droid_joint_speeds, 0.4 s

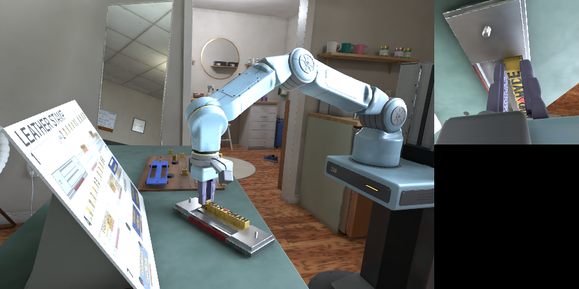R joints -6 67 22 56 -43 72 67, 717 178 43, -1 -1 -100, -87 -50 1, 15. Torso joints 527. Base. Camera 843 780 312, -24 -95 -21, -97 24 4

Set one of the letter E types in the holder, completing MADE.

[0.00, 0.02, 0.00, 0.00, 0.00, -0.03, 0.01, 1.00, 0.000, 0.000, 0.000, 0.000]
